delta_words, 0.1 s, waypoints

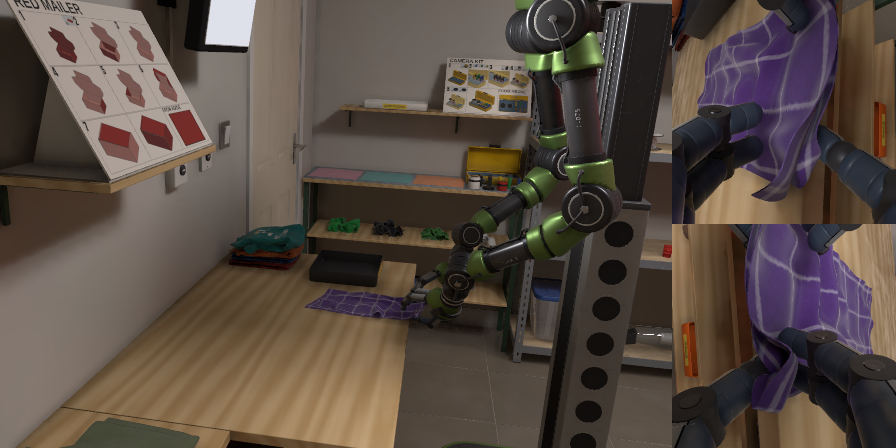R 258 658 1624, -80 52 -29, -57 -82 9, 0, tips 0 -5 147, 12 5 148, -12 5 147. L 232 657 1537, -59 48 65, 57 82 -10, 24, tips 0 21 146, 12 -21 147, -12 -20 147. Base. Camera 678, 1 27 96, 100 -4 0

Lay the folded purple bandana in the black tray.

R right 0 tipaway 0t500526485i500479489m500480490 L right 3 down 2 tipaway 0 close 13t500493500i500506500m500508500 B500500500
